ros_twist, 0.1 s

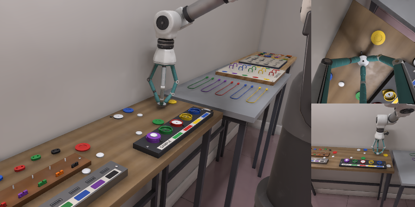R 519 -467 28, 0 0 -100, -100 -4 0, 21, tips 0 -15 198, 15 9 198, -15 9 198. Base. Camera 21 338 374, 51 -78 -35, -82 -56 6

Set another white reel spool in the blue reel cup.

twist: {linear: {x: -0.050, y: -0.005, z: 0.077}, angular: {x: 0.00, y: 0.00, z: -1.41}}
gripper: {position: 0.006}
thumb: {thumb_x: 0.000, thumb_y: 0.010, thumb_z: 0.000}
index: {index_x: -0.010, index_y: -0.005, index_z: -0.004}
middle: {middle_x: 0.015, middle_y: -0.010, middle_z: -0.005}
cmd_vel: {linear: {x: 0.000, y: 0.000}, angular: {z: 0.00}}
